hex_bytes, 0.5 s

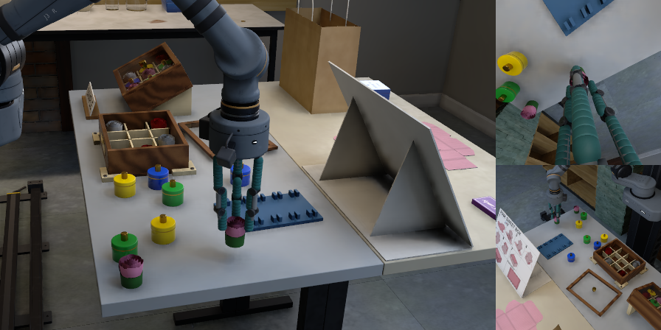R 7 553 953, 1 100 0, 86 -1 50, 38. Base. Camera 1435, 2 42 91, 100 -5 0

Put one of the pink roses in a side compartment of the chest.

B217B15947FC7FE6DCB86800800800
